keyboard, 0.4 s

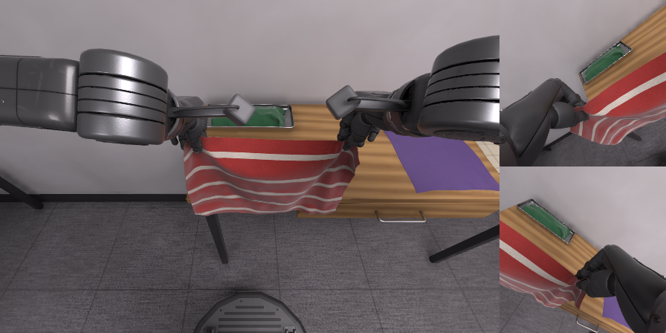R 177 297 287, 0 100 9, 0 -9 100, 0, tips 13 43 124, 23 48 125, 4 51 126, -12 47 122, -27 49 109. L -96 308 289, 0 100 9, 0 9 -100, 0, tips 12 -44 125, 22 -51 126, 2 -50 126, -13 -47 121, -28 -49 109. Base. Head 0 50. Camera 1380, 0 79 61, 100 0 0

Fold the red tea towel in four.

R> d1 f1 L> f1
